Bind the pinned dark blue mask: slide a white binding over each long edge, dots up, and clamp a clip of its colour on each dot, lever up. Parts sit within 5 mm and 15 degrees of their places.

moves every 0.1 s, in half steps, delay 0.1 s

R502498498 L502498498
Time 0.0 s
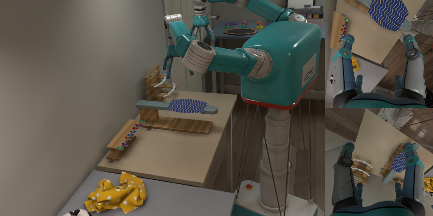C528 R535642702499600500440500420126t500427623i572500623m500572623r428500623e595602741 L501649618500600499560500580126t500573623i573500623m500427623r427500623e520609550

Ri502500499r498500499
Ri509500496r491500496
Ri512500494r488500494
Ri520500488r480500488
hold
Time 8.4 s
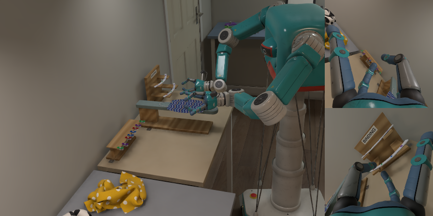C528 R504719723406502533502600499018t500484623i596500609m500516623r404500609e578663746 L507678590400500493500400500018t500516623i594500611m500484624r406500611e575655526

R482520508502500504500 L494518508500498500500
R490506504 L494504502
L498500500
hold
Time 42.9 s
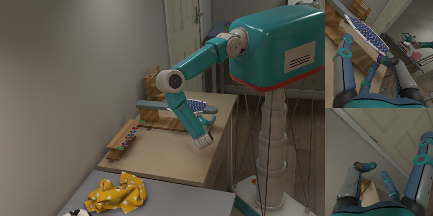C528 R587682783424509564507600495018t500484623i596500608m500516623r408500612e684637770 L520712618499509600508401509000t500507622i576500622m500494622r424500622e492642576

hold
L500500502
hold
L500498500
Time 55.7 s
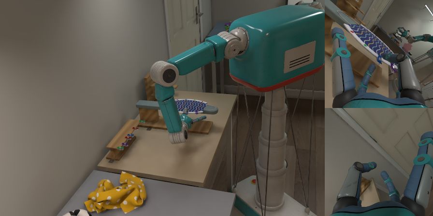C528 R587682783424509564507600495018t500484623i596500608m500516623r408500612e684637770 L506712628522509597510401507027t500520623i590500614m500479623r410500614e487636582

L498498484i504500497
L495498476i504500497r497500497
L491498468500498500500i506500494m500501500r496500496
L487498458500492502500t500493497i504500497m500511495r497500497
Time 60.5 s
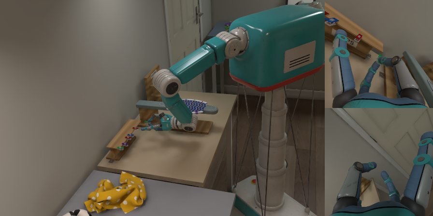C528 R587682783424509564507600495018t500484623i596500608m500516623r408500612e684637770 L462721629410515540493402520000t500508621i583500618m500494620r418500618e488647584

L529486461504546498500
L529486461504554498500i496500502r504500502
L529486467502556498500
L529486473502558500500
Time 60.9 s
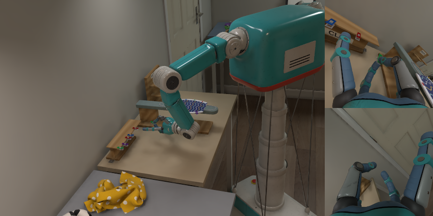C528 R587682783424509564507600495018t500484623i596500608m500516623r408500612e684637770 L470718621433515573499402520000t500508621i577500621m500494621r423500621e489639579

L528486481504560500500
L528486487504560498500
L528486489504560498500
L528486491504558498500e494502510
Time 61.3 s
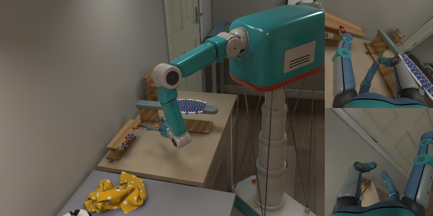C528 R587682783424509564507600495018t500484623i596500608m500516623r408500612e684637770 L477715618472513595507401516000t500508621i576500622m500494621r424500621e489637578

L528488497504558498500e492504516
L528488503504558498500e492504518
L530490511504558498500
L530492519502556498500
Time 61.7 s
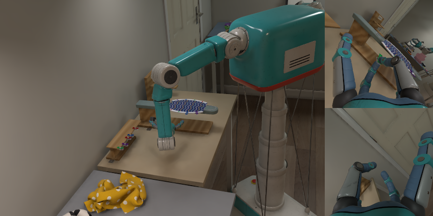C528 R587682783424509564507600495018t500484623i596500608m500516623r408500612e684637770 L484713619516510598511401509000t500508621i576500622m500494621r424500621e487638582

L525494525502548498500
L521496525502538500500
L516498520502526500500
L510498514502514500500
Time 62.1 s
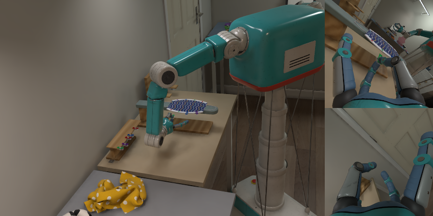C528 R587682783424509564507600495018t500484623i596500608m500516623r408500612e684637770 L490713624544509590512401504000t500508621i576500622m500494621r424500621e485638586

L506498508502506500500
hold
L500496500500500500500
hold
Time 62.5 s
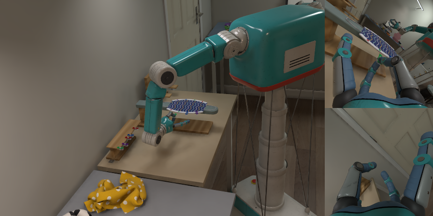C528 R587682783424509564507600495018t500484623i596500608m500516623r408500612e684637770 L490713625546508588512401503000t500508621i576500622m500494621r424500621e485639587

Lt500478483i499500500m500527478r501500501
L502498502
L504498504
L504498508
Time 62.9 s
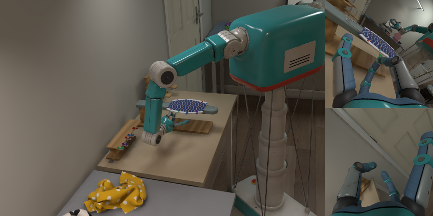C528 R587682783424509564507600495018t500484623i596500608m500516623r408500612e684637770 L491712625546508588512401503000t500508621i575500622m500494621r424500622e485638587

L506498508
L506498508
L504498508500498500500
L504498508
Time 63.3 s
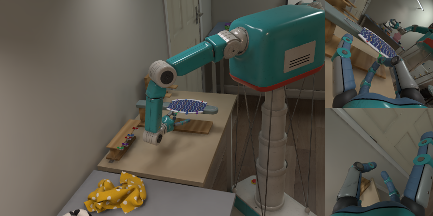C528 R587682783424509564507600495018t500484623i596500608m500516623r408500612e684637770 L491712627546508588512401503000t500508621i575500622m500494621r424500622e484638587

L506498508
L506498510
L506498508
L506498508
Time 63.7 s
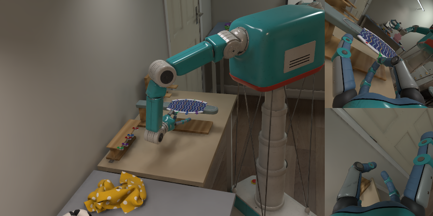C528 R587682783424509564507600495018t500484623i596500608m500516623r408500612e684637770 L492712629545508589512401503000t500508621i575500622m500494621r425500622e484637588

L506498508
L506498508
L504498508
L504496508t500477482
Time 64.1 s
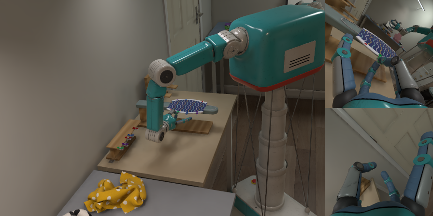C528 R587682783424509564507600495018t500484623i596500608m500516623r408500612e684637770 L494713631545508589512401503000t500508621i575500622m500494621r425500622e484637588

L504496506
hold
Lt500482488m500521485
L502498500t500494497m500508496
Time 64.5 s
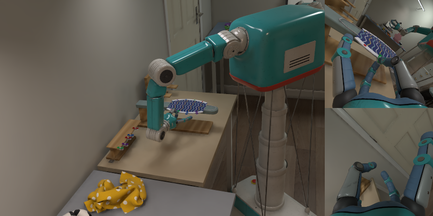C528 R587682783424509564507600495018t500484623i596500608m500516623r408500612e684637770 L494712632545508589512401503000t500507621i575500622m500494621r425500622e484637588

L502498502t500501500m500499500
Lt500502500m500498500
Lt500502499m500499499
Lt500503499m500498499
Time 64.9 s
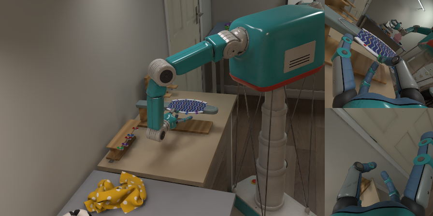C528 R587682783424509564507600495018t500484623i596500608m500516623r408500612e684637770 L494712633545508589512401503007t500511623i575500622m500490622r425500622e484637588

Lt500509500i510500495m500491500r490500495
Li514500492m500489500r488500493
Lt500506501i512500493m500491501r488500493
L500498498i511500493m500495501r491500493
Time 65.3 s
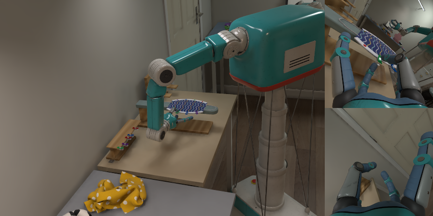C528 R587682783424509564507600495018t500484623i596500608m500516623r408500612e684637770 L494712633545508589512401503023t500519622i584500617m500482622r416500618e484637588

L498498494i508500495r490500493
L496498490i507500495r492500494
L492498482i505500496
L489498474500498500500t500496500m500503500r497500498
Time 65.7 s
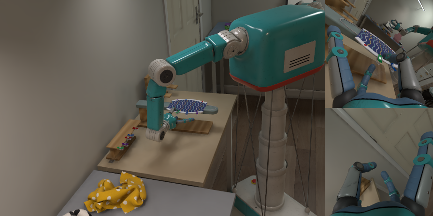C528 R587682783424509564507600495018t500484623i596500608m500516623r408500612e684637770 L493712631545508589512401503027t500520623i594500610m500479623r405500609e484637588

L483498468498492500500m500504500
L477498463498484500500
L473498463498472502500t500497499m500505499
L469500465498460502500t500491496i498500502m500513494r503500502
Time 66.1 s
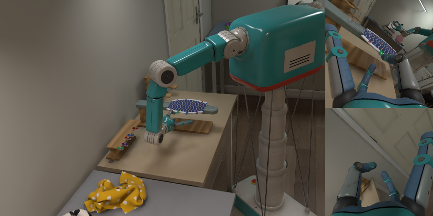C528 R587682783424509564507600495018t500484623i596500608m500516623r408500612e684637770 L488713623534510594512401506019t500516623i596500609m500483623r404500609e486637585

L463500469498448502500t500498499i499500500m500503499r501500500
L461500475498440502500t500495498i498500502m500508497r503500502
L460502479496436502500t500505502i502500498m500494503r498500498
L460504483496436502500t500504502r498500499
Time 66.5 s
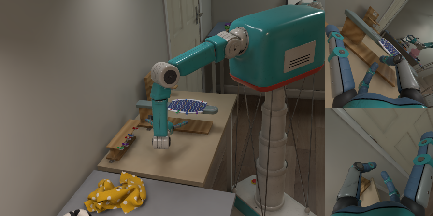C528 R587682783424509564507600495018t500484623i596500608m500516623r408500612e684637770 L478713618491512599509401513008t500511621i594500611m500490620r406500610e488636579

L458506487498436502500i503500497m500494503e502500496
L458506489498436502500r499500499
L458506493496436502500
L456504493496436502500i503500497
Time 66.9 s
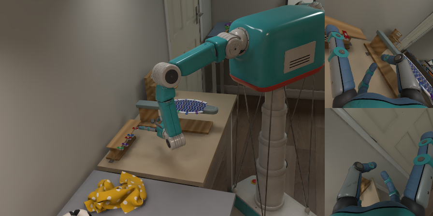C528 R587682783424509564507600495018t500484623i596500608m500516623r408500612e684637770 L468715615446514583502402518018t500516623i594500611m500484623r404500609e489636578

L454506499496438502500
L454510503496438502500
L458510507498444502500
L464508509498452500500
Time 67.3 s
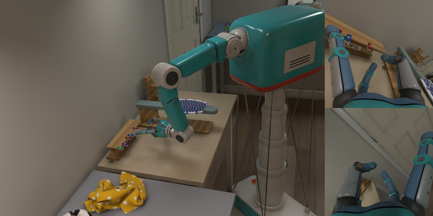C528 R587682783424509564507600495018t500484623i596500608m500516623r408500612e684637770 L457717615415515551495402520018t500516623i594500611m500484623r404500608e488639580

L474506505498466500500
L484504504498478500500
L490500502
hold
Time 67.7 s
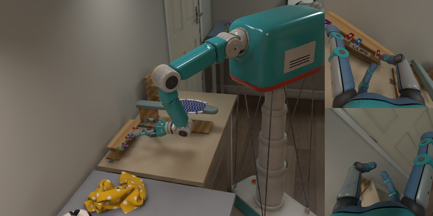C528 R587682783424509564507600495018t500484623i596500608m500516623r408500612e684637770 L453719616407516534491402520018t500516623i594500611m500484623r404500608e488641582

hold
hold
hold
L494502502
L486508506
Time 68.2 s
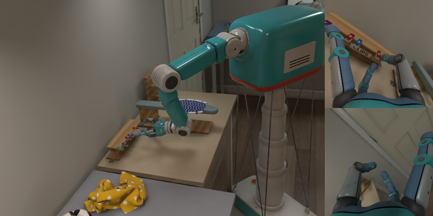C528 R587682783424509564507600495018t500484623i596500608m500516623r408500612e684637770 L452719616407516534491403520018t500516623i594500611m500484623r404500608e488641582

L478510507
L476506509
L480502508
L486500504500498502500t500496500i502500498m500504500
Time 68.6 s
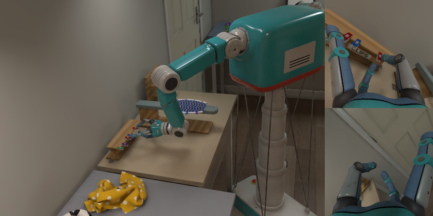C528 R587682783424509564507600495018t500484623i596500608m500516623r408500612e684637770 L447721618407516534491402520018t500516623i594500611m500484623r404500608e487643583

L494498502m500505500
L498498502500500500500t500495500
Lt500495500m500505500
Lt500495500m500505500
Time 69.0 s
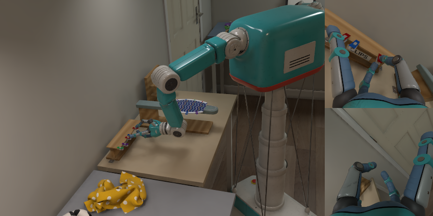C528 R587682783424509564507600495018t500484623i596500608m500516623r408500612e684637770 L447721619407515534491402520009t500511623i593500611m500489623r404500608e487643584

L500498498t500501500m500505500
Lt500495497m500509495r500500501
Lt500485490i500500499m500522484r502500502
Lt500475482i498500502m500531472r504500504
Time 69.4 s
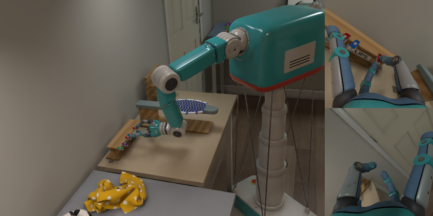C528 R587682783424509564507600495018t500484623i596500608m500516623r408500612e684637770 L446721618407515534491402520005t500510623i593500611m500492623r404500608e487643584

Lt500475481i495500504m500532471r505500504
L506496496i495500503m500529474r505500504
L512498494i495500503m500528476r505500504
L518498492i496500503r505500504
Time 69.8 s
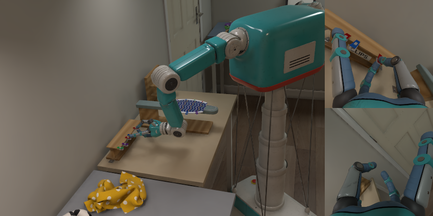C528 R587682783424509564507600495018t500484623i596500608m500516623r408500612e684637770 L448721618407515534491402520000t500508622i586500616m500494621r410500614e488643583

L526498491i494500503r506500504
L532496491502506500500
L534494493502516500500i497500502m500528477r506500504
L532490497500528498500i495500502r506500503e500488496
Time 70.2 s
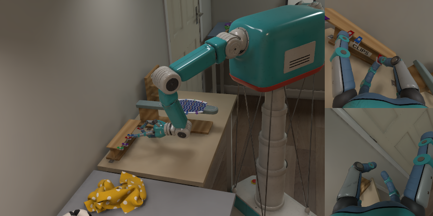C528 R587682783424509564507600495018t500484623i596500608m500516623r408500612e684637770 L455721616410515541493402520000t500508622i582500619m500494621r416500618e488643581

L530488503500540498500
L524486511502552498500i497500502r504500502
L522486511504560498500i497500501r504500502
L522484513504562498500
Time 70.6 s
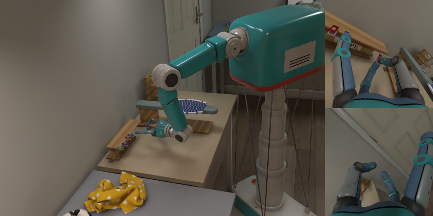C528 R587682783424509564507600495018t500484623i596500608m500516623r408500612e684637770 L460718619430516569498402520000t500508622i578500621m500494621r421500620e488638580

L524486515502564498500
L522486517502564498500
L522488515502564498500
L520486514502564498500
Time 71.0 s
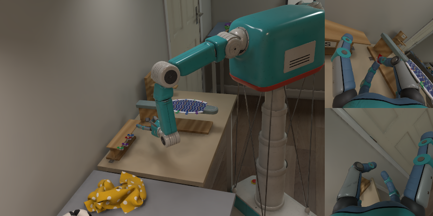C528 R587682783424509564507600495018t500484623i596500608m500516623r408500612e684637770 L466715623476515596507402517000t500508621i575500622m500494621r423500621e487636581

L522486517502564498500
L522488519502562498500
L522488519502562498500
L524490521502562498500e485522538
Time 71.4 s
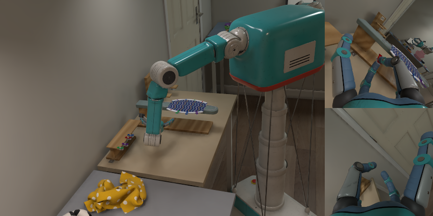C528 R587682783424509564507600495018t500484623i596500608m500516623r408500612e684637770 L471713626517513598512401511000t500508621i575500622m500494621r423500621e486638585

L525492523502560498500
L523492523502552498500
L520494520502542498500
L516498516502528498500
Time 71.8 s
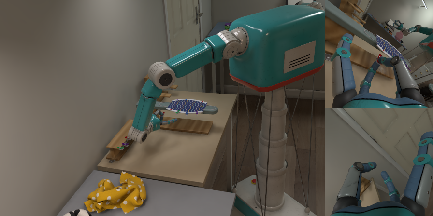C528 R587682783424509564507600495018t500484623i596500608m500516623r408500612e684637770 L477712631553511584514401505000t500508621i575500622m500494621r423500621e483643593

L510500512500516500500
L506498506500508500500
hold
hold
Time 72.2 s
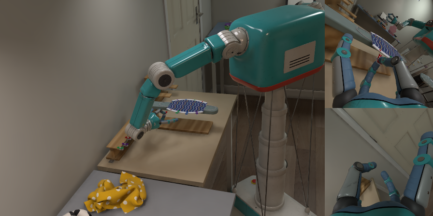C528 R587682783424509564507600495018t500484623i596500608m500516623r408500612e684637770 L479712633560511579513401504000t500508621i575500622m500494621r423500621e482644595

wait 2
L504498502
L506498506
L506496508
L506496508t500477482m500527478r501500500
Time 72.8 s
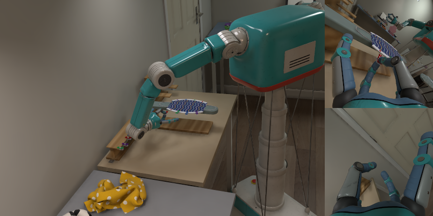C528 R587682783424509564507600495018t500484623i596500608m500516623r408500612e684637770 L480712634560511579513401504000t500508621i575500622m500494621r423500621e482643595

L508498506
L508498506
L506496508
L506496508
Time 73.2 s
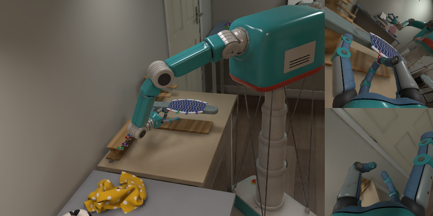C528 R587682783424509564507600495018t500484623i596500608m500516623r408500612e684637770 L481712636560511579513401504000t500507621i575500622m500494621r424500622e482642596

L506498506
L508498506
L508498508
L506498508
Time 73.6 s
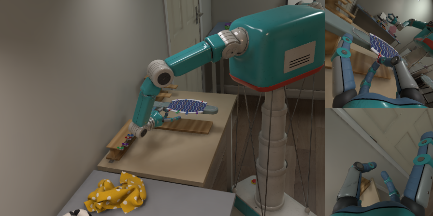C528 R587682783424509564507600495018t500484623i596500608m500516623r408500612e684637770 L482712638560511579514401504000t500507621i575500622m500494621r424500622e482641596

L506498508
L508498506
L506498506
L504498504
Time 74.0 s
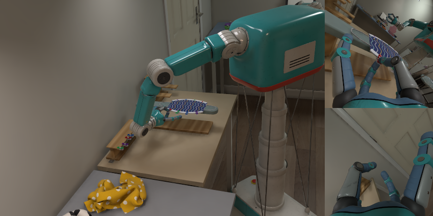C528 R587682783424509564507600495018t500484623i596500608m500516623r408500612e684637770 L484712639560511579514401504000t500507621i575500622m500494621r424500622e482640596

hold
Lt500487492m500515491
L502496500t500499500m500501500
Lt500502500m500499500
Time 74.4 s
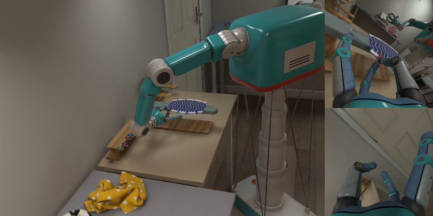C528 R587682783424509564507600495018t500484623i596500608m500516623r408500612e684637770 L484712639560511579514401504005t500509623i575500622m500491623r424500622e482640596

L502498500t500502499m500499499
Lt500503499m500500498
Lt500508500i506500497m500493499r494500497
L500496498t500510501i511500494m500490500r487500493
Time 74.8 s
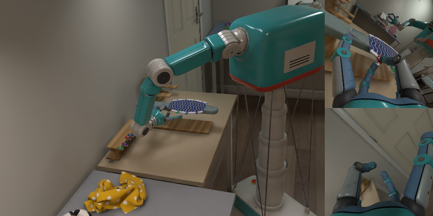C528 R587682783424509564507600495018t500484623i596500608m500516623r408500612e684637770 L484712640560511579513401504011t500513622i576500621m500488622r424500621e481640596

Lt500507501i515500491m500489501r486500492
Li512500492m500494501r489500493
Li508500495r491500493
Lt500501500i505500496r493500494
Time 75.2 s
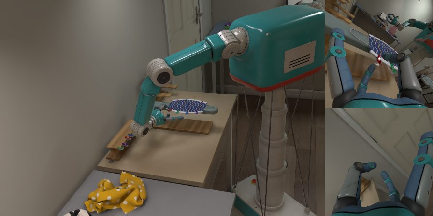C528 R587682783424509564507600495018t500484623i596500608m500516623r408500612e684637770 L484712639560511579513401504027t500520623i590500613m500479623r410500613e481640596

Li504500497
Li504500497
Li503500498
Li502500498
Li501500499
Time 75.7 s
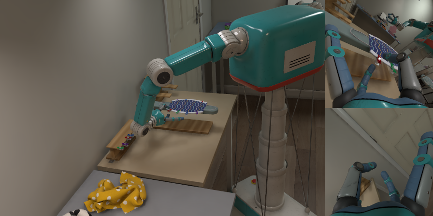C528 R587682783424509564507600495018t500484623i596500608m500516623r408500612e684637770 L484712639560511579513401504028t500521623i596500608m500479623r405500609e481640596

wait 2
L498498496
L494498490
L488498482
L484496480t500497500m500503500r499500500
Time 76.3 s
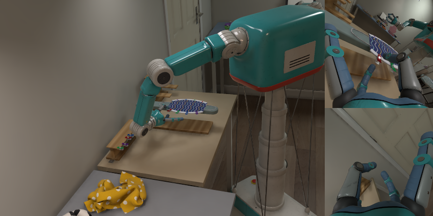C528 R587682783424509564507600495018t500484623i596500608m500516623r408500612e684637770 L482712637560511579514401504028t500521623i596500608m500479623r405500609e482641596

L486490486500498500500t500496500
L492480496500494500500t500496500m500504500
L502462520500492498500t500498499m500503499
L511446544500488498500t500491496i497500502m500514494r502500502
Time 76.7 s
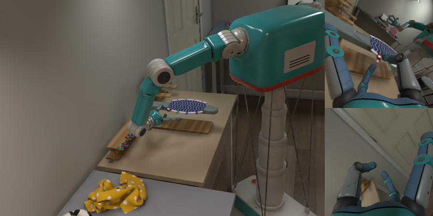C528 R587682783424509564507600495018t500484623i596500608m500516623r408500612e684637770 L480708638557511581513401504020t500517623i596500608m500483623r403500608e481637594

L522432567500484500500t500498499i500500501m500503499r501500500
L530424583500482500500t500492497i498500502m500512495r502500502
L534424591500480498500t500489494i497500503m500516491r504500503
L534432595500478496500t500502501i501500500m500499501r498500498
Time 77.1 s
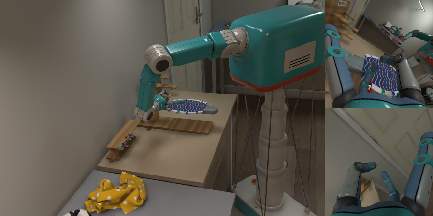C528 R587682783424509564507600495018t500484623i596500608m500516623r408500612e684637770 L486693655546511588511401506001t500508619i594500610m500494618r407500611e482620590

L536444601502478496500t500508504m500490505
L540454605502478498500
L541460609500476498500i501500499m500492504
L539464613500474498500
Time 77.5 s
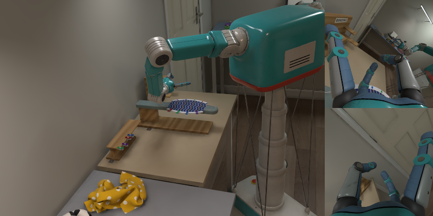C528 R587682783424509564507600495018t500484623i596500608m500516623r408500612e684637770 L494682678530509595508401507017t500516623i595500610m500486622r404500609e482615590

L539468613500474498500i502500498
L539470611500474498500e481534548
L539472611500474496500e477544561
L539478611500476496500e478552574
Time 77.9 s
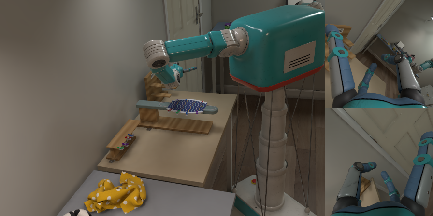C528 R587682783424509564507600495018t500484623i596500608m500516623r408500612e684637770 L503676704512508599504400508018t500516623i595500610m500484623r404500609e478623601

L538490607500476498500e482558592
L536502605498476500500
L536518601498478500500
L534528595500480498500
